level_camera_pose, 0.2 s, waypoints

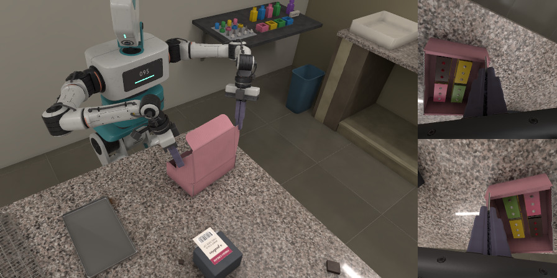R -51 853 813, 35 94 -1, -30 13 94, 2. L 177 853 1036, -1 94 -35, 93 -13 -35, 2. Base. Camera 1044, 4 67 74, 100 -6 0
R487713453535594499470513594002 L544713509499594465593487465002 B500500500

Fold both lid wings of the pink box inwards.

R487714455535593496484510598000 L542714509503594465597489480000
